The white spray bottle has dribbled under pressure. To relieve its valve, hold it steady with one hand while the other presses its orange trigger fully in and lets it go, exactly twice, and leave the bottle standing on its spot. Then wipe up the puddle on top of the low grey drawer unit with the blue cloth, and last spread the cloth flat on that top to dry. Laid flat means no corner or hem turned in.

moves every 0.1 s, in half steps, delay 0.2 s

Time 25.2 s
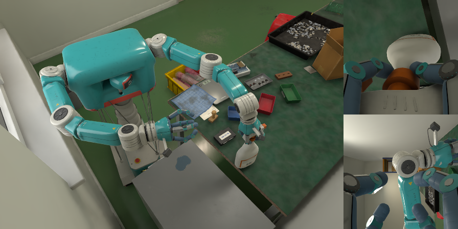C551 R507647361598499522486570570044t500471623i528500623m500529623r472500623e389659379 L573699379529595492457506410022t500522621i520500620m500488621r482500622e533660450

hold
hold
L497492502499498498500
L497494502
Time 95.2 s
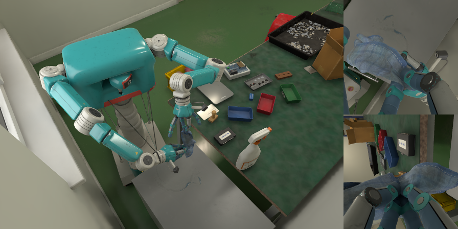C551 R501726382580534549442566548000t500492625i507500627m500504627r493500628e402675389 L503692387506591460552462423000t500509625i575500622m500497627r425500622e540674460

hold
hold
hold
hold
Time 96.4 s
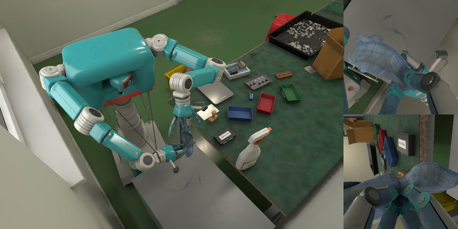C551 R501726382580534549442566548000t500492625i507500627m500504627r493500628e402675389 L503692387507591459551462423000t500509625i575500622m500497627r425500622e540674460

R494494512496504505500 L525504490498514497500
R492490516496504505500e484468482 L532508482497518495500
R490488520496504505500 L535512480495520493500
R490484524497504507500 L535520477495522493500
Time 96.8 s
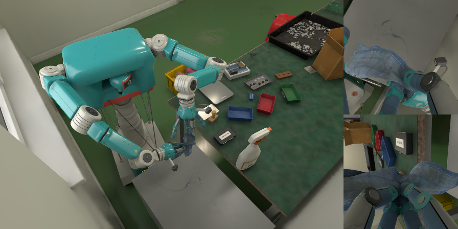C551 R499725385580539546441565548000t500492625i507500627m500504627r493500628e400669386 L510694383504590457540459418000t500509625i575500622m500497627r425500622e541675463

R491480526496504508500 L536522474495522493500
R496476525496504508500 L533524474495522493500
R497474524496504508500 L529528475495522493500
R502472523496504508500r549500455 L525532477495520493500
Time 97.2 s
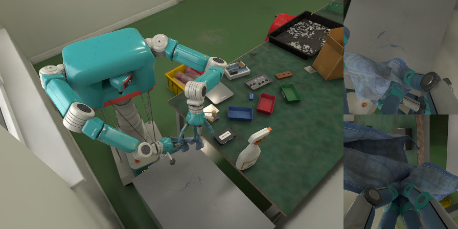C551 R498722390579544542440563549000t500492625i507500627m500504627r493500628e397660384 L517699378501589454526456414000t500509625i575500622m500497627r425500622e542677465

R506470523497504507500 L521532478495520493500
R510470520496504505500 L518532480494522495500
R513472518495504506500 L514530482494522495500
R514476517497502507500 L511524487497518495500
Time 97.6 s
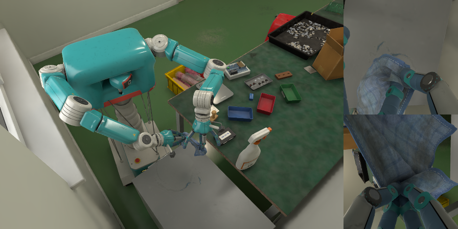C551 R500716393579549538438562549000t500492625i507500627m500504627r493500628e398651386 L521706373497588452509452413000t500509625i575500622m500497627r425500622e542681465

R512482516499500506500 L509518489497514495500
R509486516498500504500 L507512490497510495500
R506490515 L505506494496508498500
L504502495
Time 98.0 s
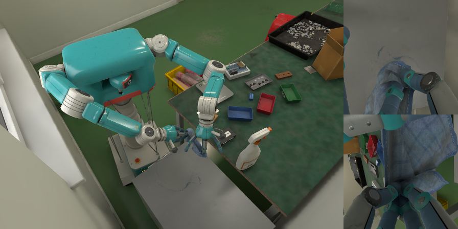C551 R503712394578553534437560550000t500492625i507500627m500504627r493500628e401646390 L523712370493587451496451413000t500509625i575500622m500497627r425500622e541683465

hold
hold
L505496497
hold
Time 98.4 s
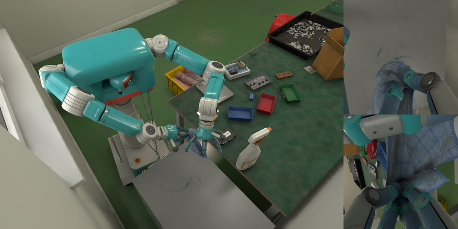C551 R503712394578553534437560550000t500492625i507500627m500504627r493500628e402646391 L522712370492587451495451413000t500509625i575500622m500497627r425500622e541684465

hold
hold
hold
hold
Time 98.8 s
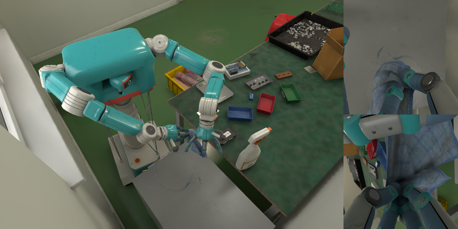C551 R503712394578553534437560550000t500492625i507500627m500504627r493500628e402646391 L523712370492587451495451413000t500509625i575500622m500497627r425500622e541684465

hold
hold
hold
hold
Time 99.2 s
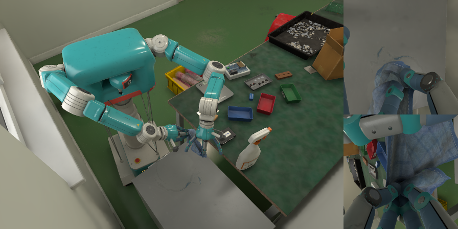C551 R503712394578553534437560550000t500492625i507500627m500504627r493500628e402646391 L523712370492587451495451413000t500509625i575500622m500497627r425500622e541684465

hold
hold
hold
hold
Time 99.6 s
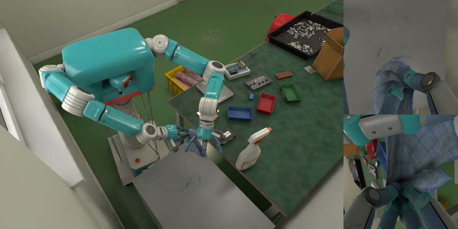C551 R503712394578553534437560550000t500492625i507500627m500504627r493500628e402646391 L523712370492587451495451413000t500509625i575500622m500497627r425500622e541684465

hold
hold
hold
hold
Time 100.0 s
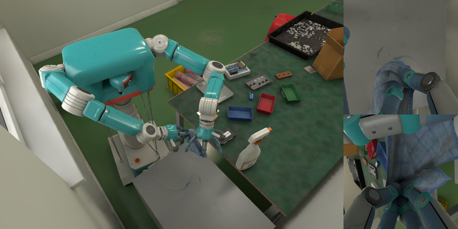C551 R503712394578553534437560550000t500492625i507500627m500504627r493500628e402646391 L523712370492587451495451413000t500509625i575500622m500497627r425500622e541684465

R497498512 L502494499499496498500
R494502509502496499500 L501490502499494498500
R491506504502494496500 L497484507500490500500
R488510501504494495500 L491478511501486502500
